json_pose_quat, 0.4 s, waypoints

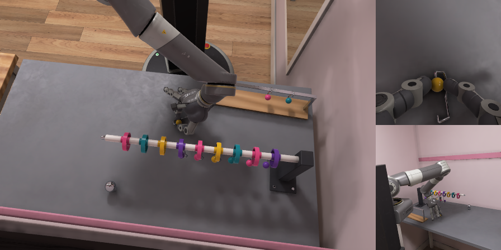R 547 -140 827, -6 -46 -89, -100 -4 9, 16, tips 0 -22 176, 30 124 158, 0 17 178, -30 123 158. Base. Camera 957 -191 1784, -37 7 -92, 20 98 0
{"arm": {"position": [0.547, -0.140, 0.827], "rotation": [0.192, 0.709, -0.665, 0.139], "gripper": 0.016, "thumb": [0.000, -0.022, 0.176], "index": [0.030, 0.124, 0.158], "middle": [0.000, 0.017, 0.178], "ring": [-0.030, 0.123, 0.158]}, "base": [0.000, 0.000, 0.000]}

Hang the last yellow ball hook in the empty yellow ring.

{"arm": {"position": [0.548, -0.140, 0.842], "rotation": [0.197, 0.717, -0.654, 0.141], "gripper": 0.000, "thumb": [0.000, -0.017, 0.174], "index": [0.030, 0.110, 0.168], "middle": [0.000, 0.009, 0.175], "ring": [-0.030, 0.111, 0.168]}}
